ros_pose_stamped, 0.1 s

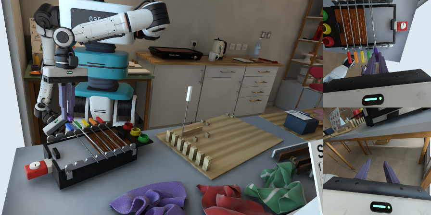R 298 -33 676, 42 82 -39, 71 -56 -43, 50. L 457 -20 897, 12 2 -99, 68 -73 7, 11. Base. Camera 1137 244 1241, -92 8 -38, 4 99 11
right_pose: {position: {x: 0.2978, y: -0.0333, z: 0.6758}, orientation: {x: -0.795, y: -0.254, z: -0.388, w: 0.391}}
right_gripper: {position: 0.0500}
left_pose: {position: {x: 0.4571, y: -0.0203, z: 0.8971}, orientation: {x: 0.928, y: 0.367, z: 0.060, w: 0.015}}
left_gripper: {position: 0.0107}
base: {forward: 0.0000, left: 0.0000, turn_left: 0.000}

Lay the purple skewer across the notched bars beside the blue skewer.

right_pose: {position: {x: 0.2979, y: -0.0332, z: 0.6759}, orientation: {x: -0.795, y: -0.254, z: -0.388, w: 0.392}}
left_pose: {position: {x: 0.4579, y: -0.0442, z: 0.8731}, orientation: {x: 0.940, y: 0.332, z: 0.082, w: -0.012}}
left_gripper: {position: 0.0000}
